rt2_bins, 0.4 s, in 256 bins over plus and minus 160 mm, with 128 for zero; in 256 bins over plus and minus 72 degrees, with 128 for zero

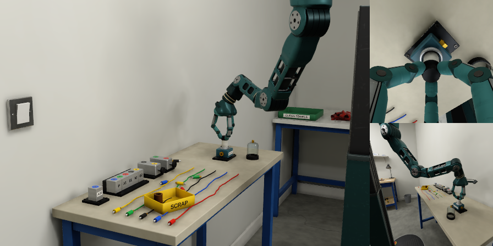R 454 -335 100, 0 0 -100, -99 -16 0, 20, tips 0 -18 152, 16 9 152, -16 9 152. Base. Camera -99 1541 519, 36 -91 -18, -93 -37 0

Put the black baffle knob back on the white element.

0 129 129 128 128 128 84 217 128 118 132 141 136 135 114 137 135 128 128 128
